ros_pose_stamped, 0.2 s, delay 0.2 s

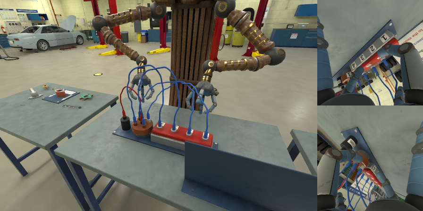R 546 -181 131, 62 27 -74, -41 91 -2, 59, tips 0 -39 171, 143 0 160, 0 39 171, -146 1 157. L 566 214 130, 66 -2 -75, 2 100 -1, 59, tips 0 39 171, 144 0 160, 0 -39 171, -145 0 158. Base. Camera 1316 283 592, -79 -34 -51, -39 92 -2
right_pose: {position: {x: 0.5458, y: -0.1809, z: 0.1312}, orientation: {x: -0.201, y: 0.910, z: 0.068, w: 0.357}}
right_gripper: {position: 0.0588}
right_thumb: {thumb_x: 0.0000, thumb_y: -0.0392, thumb_z: 0.1706}
right_index: {index_x: 0.1433, index_y: -0.0003, index_z: 0.1600}
right_middle: {middle_x: 0.0001, middle_y: 0.0391, middle_z: 0.1706}
right_ring: {ring_x: -0.1465, ring_y: 0.0005, ring_z: 0.1571}
left_pose: {position: {x: 0.5657, y: 0.2136, z: 0.1304}, orientation: {x: 0.007, y: 0.935, z: -0.009, w: 0.356}}
left_gripper: {position: 0.0590}
left_thumb: {thumb_x: 0.0000, thumb_y: 0.0393, thumb_z: 0.1708}
left_index: {index_x: 0.1437, index_y: 0.0001, index_z: 0.1597}
left_middle: {middle_x: 0.0002, middle_y: -0.0393, middle_z: 0.1708}
left_ring: {ring_x: -0.1451, ring_y: -0.0003, ring_z: 0.1585}
base: {forward: 0.0000, left: 0.0000, turn_left: 0.000}

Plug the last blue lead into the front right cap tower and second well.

right_pose: {position: {x: 0.5355, y: -0.1873, z: 0.1293}, orientation: {x: -0.201, y: 0.912, z: 0.067, w: 0.351}}
right_gripper: {position: 0.0594}
right_thumb: {thumb_x: 0.0000, thumb_y: -0.0398, thumb_z: 0.1708}
right_index: {index_x: 0.1469, index_y: -0.0003, index_z: 0.1565}
right_middle: {middle_x: 0.0001, middle_y: 0.0397, middle_z: 0.1709}
right_ring: {ring_x: -0.1464, ring_y: 0.0005, ring_z: 0.1573}
left_pose: {position: {x: 0.5196, y: 0.2143, z: 0.1296}, orientation: {x: 0.008, y: 0.934, z: -0.008, w: 0.357}}
left_gripper: {position: 0.0600}
left_thumb: {thumb_x: 0.0000, thumb_y: 0.0400, thumb_z: 0.1709}
left_index: {index_x: 0.1467, index_y: 0.0001, index_z: 0.1568}
left_middle: {middle_x: 0.0002, middle_y: -0.0399, middle_z: 0.1711}
left_ring: {ring_x: -0.1463, ring_y: -0.0003, ring_z: 0.1576}
